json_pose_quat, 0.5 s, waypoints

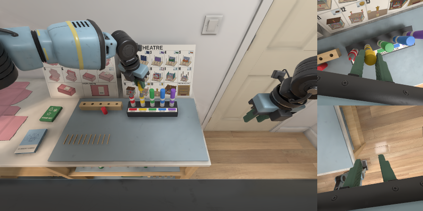R 397 -332 1017, 17 0 -99, 0 -100 0, 36. L 599 85 998, 22 -13 -97, -50 -86 0, 23. Base. Head 0 50. Camera 139 0 1396, 64 0 -77, 0 -100 0
{"right": {"position": [0.397, -0.332, 1.017], "rotation": [0.001, 0.996, 0.000, 0.085], "gripper": 0.036}, "left": {"position": [0.599, 0.085, 0.998], "rotation": [0.036, 0.958, -0.257, 0.124], "gripper": 0.023}, "base": [0.000, 0.000, 0.000], "head": [0.000, 0.875]}

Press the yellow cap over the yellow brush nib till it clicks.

{"right": {"position": [0.397, -0.332, 1.016], "rotation": [0.000, 0.996, -0.001, 0.085]}, "left": {"position": [0.599, 0.086, 0.983], "rotation": [0.035, 0.958, -0.257, 0.123], "gripper": 0.000}}
